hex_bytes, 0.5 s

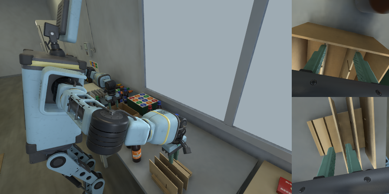R 115 553 473, 0 100 -1, -80 0 -60, 22. L -299 578 1052, 0 100 0, 76 0 65, 56. Base. Camera 1444, -1 42 91, 100 3 0

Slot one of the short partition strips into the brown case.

7FB80DA4C800800800CD48008008008008008007DE800800800
